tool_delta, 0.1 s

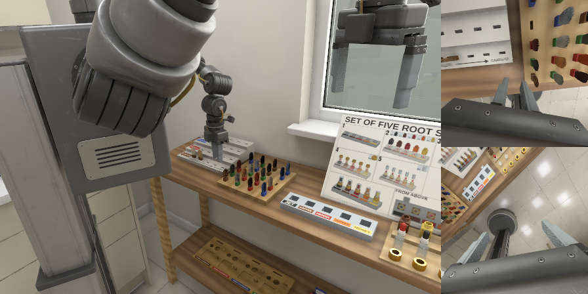R 226 113 436, 0 100 0, 38 0 -92, 110. L -39 481 980, 0 100 0, 51 0 -86, 25. Base. Camera 584, -2 41 91, 100 6 0

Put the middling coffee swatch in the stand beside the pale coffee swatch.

R500500500 L499532503500500473500 B500500500
